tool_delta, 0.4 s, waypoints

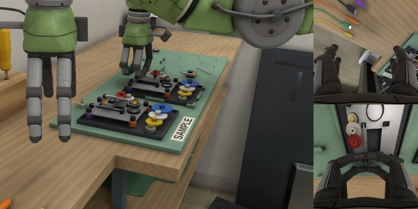R -37 337 965, -1 100 0, -33 0 -94, 0, tips 18 -7 131, 18 6 131, -18 6 130, -18 -6 131. L -136 232 498, 0 100 0, -15 0 99, 126, tips 18 74 147, 18 -74 147, -18 -74 147, -18 74 147. Base. Camera 374, 2 40 92, 100 -6 0

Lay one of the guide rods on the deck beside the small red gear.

R500500502t500503498i500493496m500494497r500505497 L500500500 B500500500
